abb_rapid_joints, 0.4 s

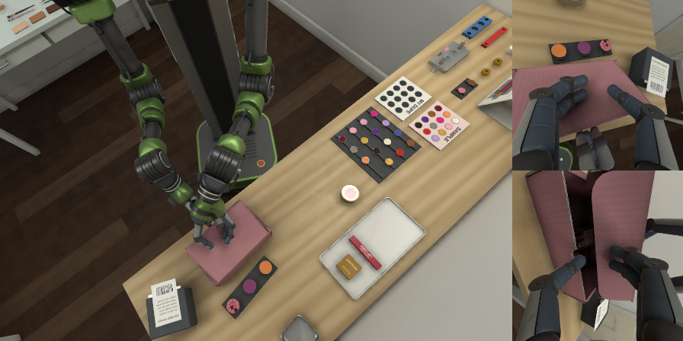R joints -10 3 107 10 -89 -26, 599 -49 115, 70 55 -45, 35 28 89, 33, tips 0 -26 146, 12 25 147, -12 23 146. L joints -22 17 97 22 -54 118, 678 -18 161, 61 0 -80, 31 -92 24, 28, tips 0 23 145, 12 -22 146, -12 -22 146. Torso joints 609. Base. Camera 821 146 941, -40 -3 -92, 15 98 -10
T_ROB_R: MoveAbsJ [-10.2,3.1,106.8,10.4,-89.2,-26.4], vmax, fine, tool0;
T_ROB_R: g_MoveTo 33.0;
T_ROB_R: Set_thumb [0.0,-25.9,145.6];
T_ROB_R: Set_index [11.5,25.1,146.6];
T_ROB_R: Set_middle [-11.5,23.2,145.8];
T_ROB_L: MoveAbsJ [-21.5,16.5,96.7,22.3,-54.0,118.0], vmax, fine, tool0;
T_ROB_L: g_MoveTo 28.0;
T_ROB_L: Set_thumb [0.0,22.8,145.1];
T_ROB_L: Set_index [11.5,-22.1,146.2];
T_ROB_L: Set_middle [-11.5,-22.4,146.3];
Set_torso [609.0];
Set_base [0.0,0.0,0.0];

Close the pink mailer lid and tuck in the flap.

T_ROB_R: MoveAbsJ [-11.5,6.7,103.3,5.6,-99.2,-26.1], vmax, fine, tool0;
T_ROB_R: g_MoveTo 35.8;
T_ROB_R: Set_thumb [0.0,-26.4,145.4];
T_ROB_R: Set_index [11.5,25.0,146.6];
T_ROB_R: Set_middle [-11.5,29.1,147.8];
T_ROB_L: MoveAbsJ [-24.8,12.9,96.8,17.4,-47.2,116.8], vmax, fine, tool0;
T_ROB_L: Set_thumb [0.0,22.4,145.2];
T_ROB_L: Set_index [11.5,-21.8,146.1];
T_ROB_L: Set_middle [-11.5,-22.4,147.3];
Set_base [-0.1,-0.2,0.0];
